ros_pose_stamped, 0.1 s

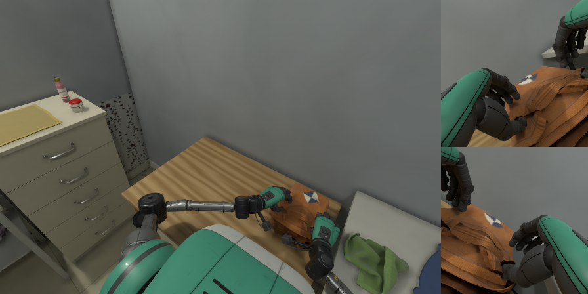R 620 -71 101, 59 11 -80, 80 7 60, 32, tips 15 23 124, 21 70 125, 4 71 125, -13 70 122, -27 72 109. L 629 61 100, 53 -33 -78, -75 24 -61, 32, tips 15 -24 124, 21 -70 126, 4 -71 125, -13 -71 121, -28 -73 109. Base. Camera 48 -37 812, 62 47 -63, 62 -79 3
right_pose: {position: {x: 0.6196, y: -0.0712, z: 0.1008}, orientation: {x: 0.634, y: 0.705, z: 0.253, w: 0.193}}
right_gripper: {position: 0.0317}
right_thumb: {thumb_x: 0.0151, thumb_y: 0.0234, thumb_z: 0.1241}
right_index: {index_x: 0.0211, index_y: 0.0696, index_z: 0.1252}
right_middle: {middle_x: 0.0041, middle_y: 0.0705, middle_z: 0.1253}
right_ring: {ring_x: -0.0125, ring_y: 0.0700, ring_z: 0.1219}
right_little: {little_x: -0.0269, little_y: 0.0719, little_z: 0.1095}
left_pose: {position: {x: 0.6290, y: 0.0615, z: 0.1002}, orientation: {x: -0.539, y: 0.775, z: -0.303, w: 0.133}}
left_gripper: {position: 0.0317}
left_thumb: {thumb_x: 0.0149, thumb_y: -0.0235, thumb_z: 0.1241}
left_index: {index_x: 0.0211, index_y: -0.0699, index_z: 0.1255}
left_middle: {middle_x: 0.0038, middle_y: -0.0705, middle_z: 0.1254}
left_ring: {ring_x: -0.0127, ring_y: -0.0711, ring_z: 0.1214}
left_little: {little_x: -0.0279, little_y: -0.0728, little_z: 0.1094}
base: {forward: 0.0000, left: 0.0000, turn_left: 0.000}

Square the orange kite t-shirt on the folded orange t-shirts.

right_pose: {position: {x: 0.6227, y: -0.0709, z: 0.0962}, orientation: {x: 0.633, y: 0.703, z: 0.255, w: 0.201}}
right_gripper: {position: 0.0319}
right_thumb: {thumb_x: 0.0152, thumb_y: 0.0230, thumb_z: 0.1242}
right_index: {index_x: 0.0212, index_y: 0.0699, index_z: 0.1252}
right_middle: {middle_x: 0.0040, middle_y: 0.0709, middle_z: 0.1253}
right_ring: {ring_x: -0.0125, ring_y: 0.0705, ring_z: 0.1219}
right_little: {little_x: -0.0270, little_y: 0.0724, little_z: 0.1095}
left_pose: {position: {x: 0.6330, y: 0.0599, z: 0.0979}, orientation: {x: -0.539, y: 0.772, z: -0.309, w: 0.136}}
left_gripper: {position: 0.0315}
left_thumb: {thumb_x: 0.0148, thumb_y: -0.0238, thumb_z: 0.1241}
left_index: {index_x: 0.0212, index_y: -0.0703, index_z: 0.1256}
left_middle: {middle_x: 0.0038, middle_y: -0.0712, middle_z: 0.1253}
left_ring: {ring_x: -0.0120, ring_y: -0.0718, ring_z: 0.1214}
left_little: {little_x: -0.0278, little_y: -0.0734, little_z: 0.1094}
base: {forward: 0.0000, left: 0.0002, turn_left: 0.000}
